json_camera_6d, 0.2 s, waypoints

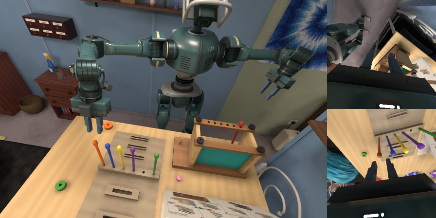R -244 71 531, -12 88 47, 99 15 -3, 27. L 521 -76 764, -29 72 63, 22 69 -69, 39. Base. Camera 719, 9 -72 -69
{"right": {"position": [-0.244, 0.071, 0.531], "rotation": [0.099, -0.460, 0.882, 0.988, 0.150, -0.032], "gripper": 0.027}, "left": {"position": [0.521, -0.076, 0.764], "rotation": [0.932, 0.057, 0.358, 0.222, 0.693, -0.686], "gripper": 0.039}, "base": [0.000, 0.000, 0.000]}

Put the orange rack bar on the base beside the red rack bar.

{"right": {"position": [-0.249, 0.072, 0.530], "rotation": [0.111, -0.458, 0.882, 0.986, 0.160, -0.040], "gripper": 0.027}, "left": {"position": [0.521, -0.076, 0.764], "rotation": [0.932, 0.057, 0.358, 0.222, 0.693, -0.686], "gripper": 0.039}, "base": [0.000, 0.000, 0.000]}
